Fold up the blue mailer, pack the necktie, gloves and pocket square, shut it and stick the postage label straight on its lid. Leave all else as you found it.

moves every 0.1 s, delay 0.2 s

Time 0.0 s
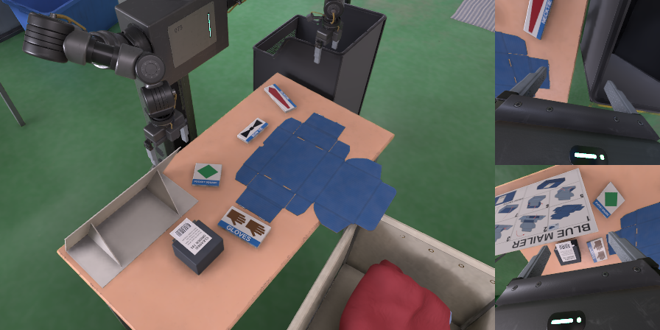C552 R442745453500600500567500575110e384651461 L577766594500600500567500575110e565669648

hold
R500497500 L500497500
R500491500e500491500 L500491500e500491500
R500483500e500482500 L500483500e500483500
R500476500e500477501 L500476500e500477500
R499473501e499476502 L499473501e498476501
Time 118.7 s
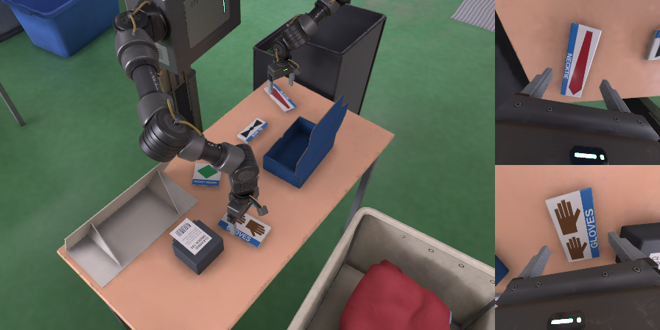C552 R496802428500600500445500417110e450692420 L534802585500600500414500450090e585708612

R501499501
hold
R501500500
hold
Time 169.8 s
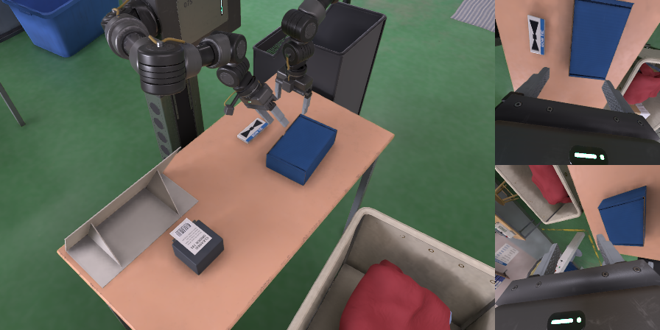C552 R520733467560578481451554568070e450652434 L535754509497600496575500434100e572664556

R498499500 L499499500 B489501422
B489501421
B489501419
B488501420
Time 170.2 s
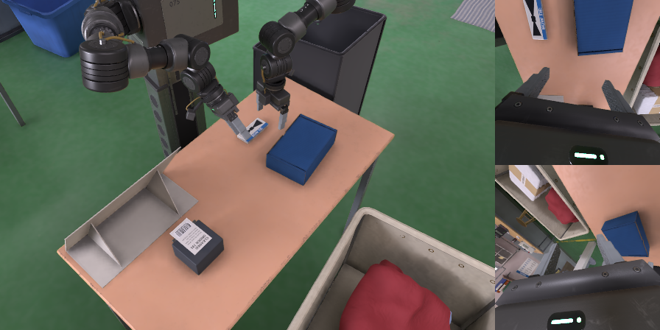C552 R488733455553578467469554578070e407652440 L512754492496600497556500417100e559664525

B488501421
B489501425
B490501430
B491501436
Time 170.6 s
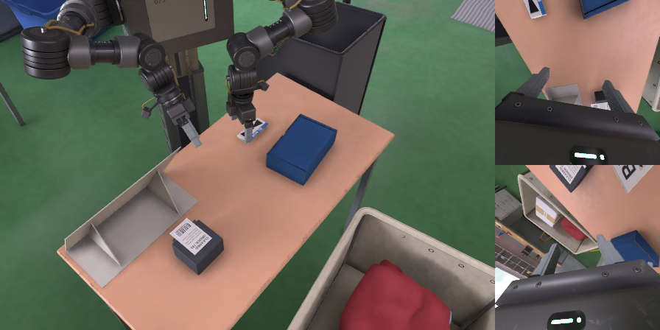C552 R456733450544578455488554583070e374652455 L488754481495600498535500406100e541664502

B492501444
R502500500 B494501453
B495500463
L502500500 B496500473
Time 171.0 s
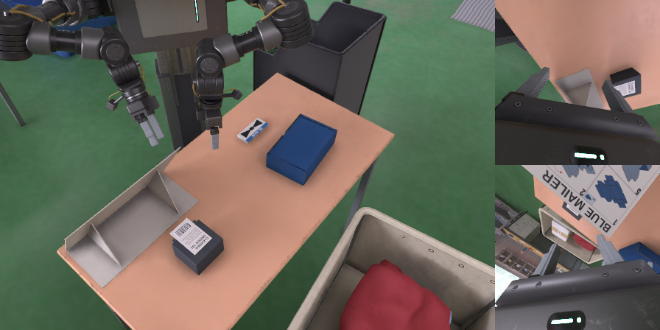C552 R432733452536578449502554584070e356652468 L469754476495600499519500402100e528664491

R502500500 B498500484
R503500500 L503500500500499500500
L502501500
hold
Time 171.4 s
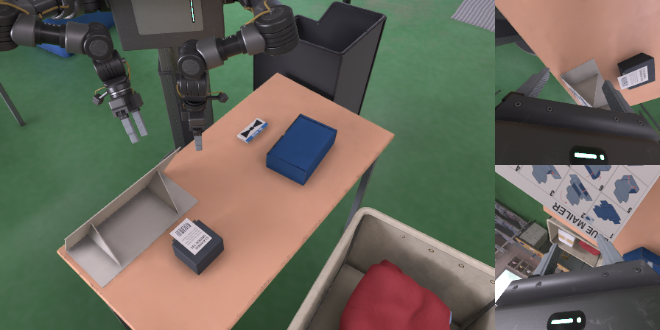C552 R421733455532578446509554583070e346652476 L460754476495600500511500401100e519664485

hold
hold
L506503496498498501466
L516509489496496503500
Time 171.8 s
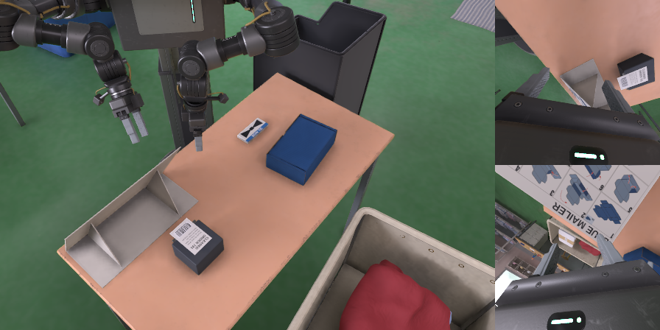C552 R422733454531578446509554583070e347652476 L460754475495600500512500401100e519664485

L530516480493494506500
L541521473490492509500
L546523469488490510500
L546524469488490510500
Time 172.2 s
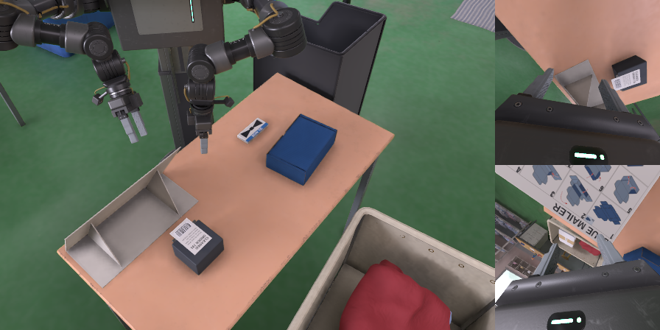C552 R421733454532578446509554583070e347652476 L468759470490599492518494402072e534670488

L539524469488490509500e548528525
L529523468487490509500e538527522
L512522468487490509500
L495522468486490508500
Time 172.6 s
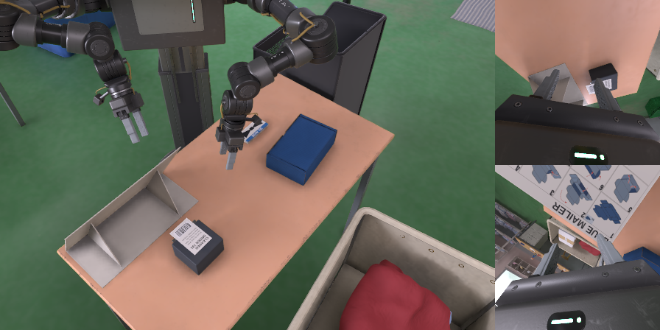C552 R422733454531578446509555583070e347652476 L485769457479594474533482407066e553681498

L475521468486490507500
L460520468485490507500
L450519468485490507500e465536485
L448519469485490507500e458536485
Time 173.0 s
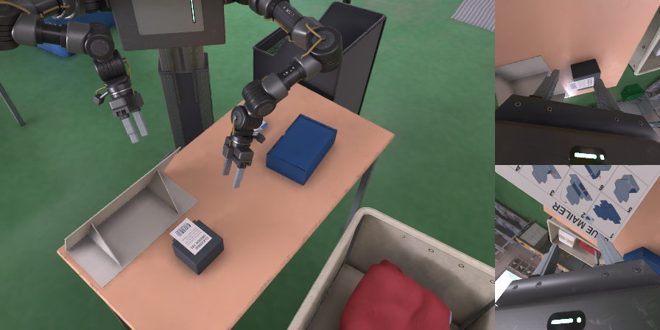C552 R422733454531578446509554583070e347652476 L482778444474585454548470418066e551695497

L448519470485490506500e455536487
L451518472486490506500e455537491
L460513478489492505500e461529494
L472508485492495504500e472518496
